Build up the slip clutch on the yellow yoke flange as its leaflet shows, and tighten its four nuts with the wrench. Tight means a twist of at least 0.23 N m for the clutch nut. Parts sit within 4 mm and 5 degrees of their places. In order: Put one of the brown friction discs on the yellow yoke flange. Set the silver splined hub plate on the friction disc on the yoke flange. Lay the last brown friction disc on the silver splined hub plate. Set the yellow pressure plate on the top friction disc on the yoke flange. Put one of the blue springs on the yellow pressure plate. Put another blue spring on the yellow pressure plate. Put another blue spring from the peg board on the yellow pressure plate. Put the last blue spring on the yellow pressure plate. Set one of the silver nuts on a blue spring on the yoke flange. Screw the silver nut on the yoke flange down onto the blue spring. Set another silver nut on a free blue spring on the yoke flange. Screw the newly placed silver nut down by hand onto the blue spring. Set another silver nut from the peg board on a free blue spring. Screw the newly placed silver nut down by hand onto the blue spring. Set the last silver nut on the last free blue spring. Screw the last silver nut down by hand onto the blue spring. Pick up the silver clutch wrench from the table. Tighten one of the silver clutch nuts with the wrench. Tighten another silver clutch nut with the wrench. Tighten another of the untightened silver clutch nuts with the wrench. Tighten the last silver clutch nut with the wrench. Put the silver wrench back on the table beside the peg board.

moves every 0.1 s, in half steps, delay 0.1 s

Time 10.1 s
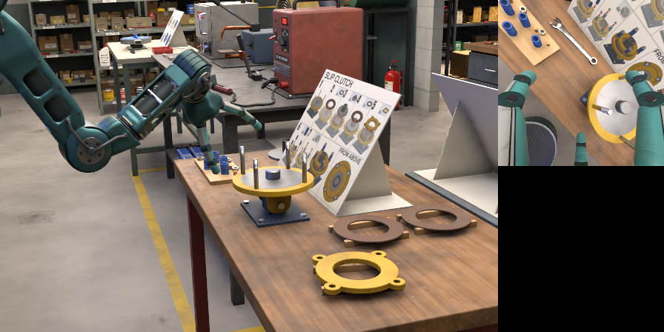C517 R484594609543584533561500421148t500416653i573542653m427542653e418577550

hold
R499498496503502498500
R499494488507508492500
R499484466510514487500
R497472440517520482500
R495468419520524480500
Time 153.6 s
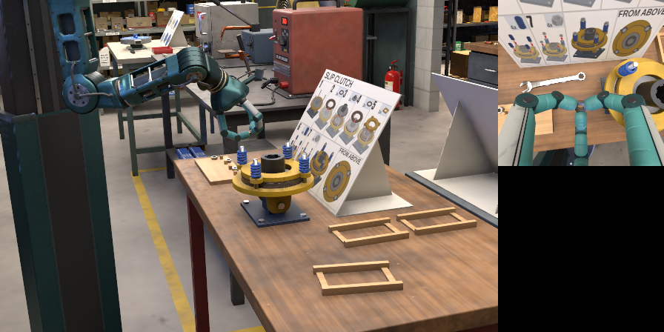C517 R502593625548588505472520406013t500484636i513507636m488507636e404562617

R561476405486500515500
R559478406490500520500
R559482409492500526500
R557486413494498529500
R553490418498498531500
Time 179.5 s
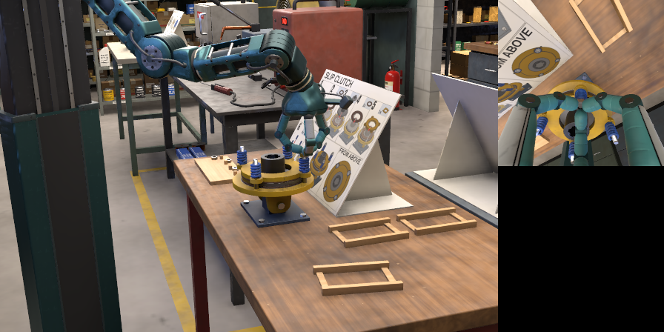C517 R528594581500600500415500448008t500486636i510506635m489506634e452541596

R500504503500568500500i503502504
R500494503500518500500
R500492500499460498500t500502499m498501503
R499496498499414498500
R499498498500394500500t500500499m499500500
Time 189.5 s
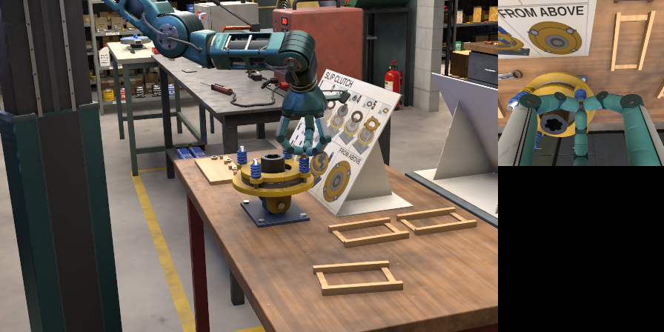C517 R528594581501600500471500404009t500488635i512507637m489506635e463529590

R498518501500610503500
R498518501500614500500t500499503i499499500m499501503
R498518501500614500500
R500514503500606500500t500498504i498499499m499501504
R500504503500568500500
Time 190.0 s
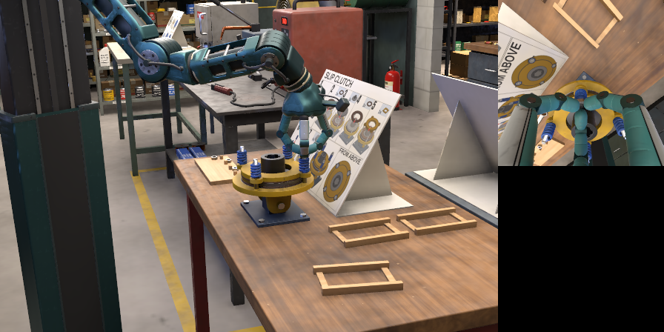C517 R528595581500600500406500467008t500489635i512507637m490506635e450543598

R500496503t500497504m498501504
R501494502
Rm498501502
R501498502
Ri500500501m499500500
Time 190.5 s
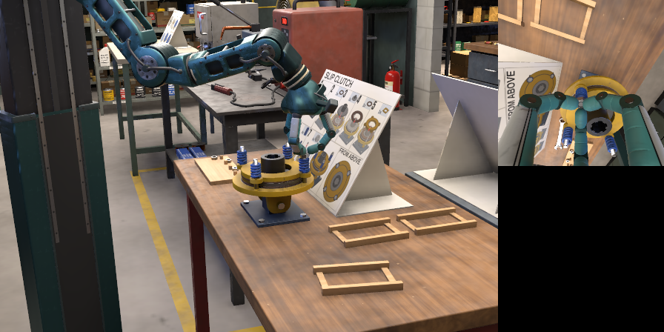C517 R528594581499600500400499496009t500486638i511506636m489507638e448545601

Rt500500499i501500500m500500499
Rt500501498m501500498
hold
Rt500501499
R500498500500494500500
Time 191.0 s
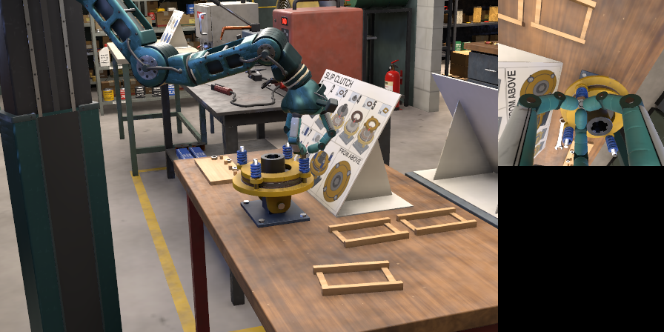C517 R528593581500600500400500496009t500487637i511506636m489506637e448545601

R497500500500454500500
R499500498500412500500
R502500499500392500500
R502500499500390500500
R502500499502390499500
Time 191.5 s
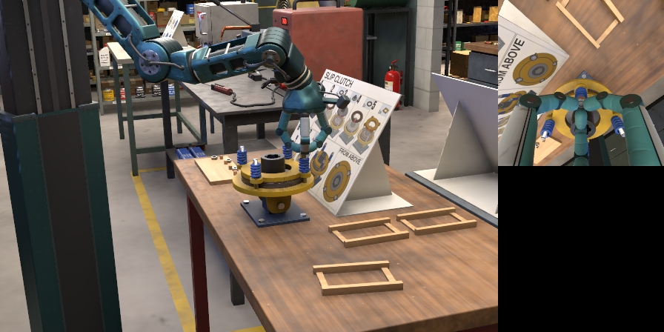C517 R528593581499600499417499445009t500487637i511506636m489506637e452541596

R502500499503396500500
R500510500503434500500
R500520500500486500500
R497520500498544501500
R497520500498588501500
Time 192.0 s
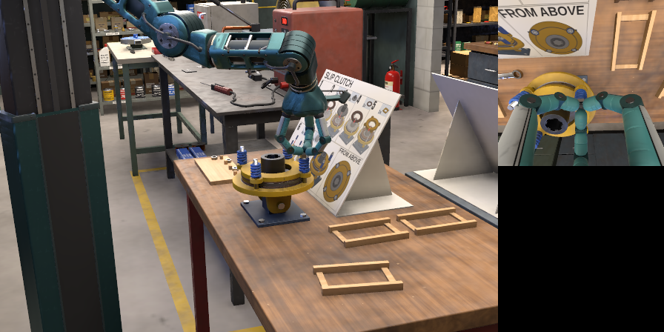C517 R528594581500600500471500404008t500488635i511506635m489506635e463528590

R497518500501610502500i501500502
R498518501501614502500
R498518501500614500500t500498503m499501503
R498516501500606500500
R500504503500568500500i502501503
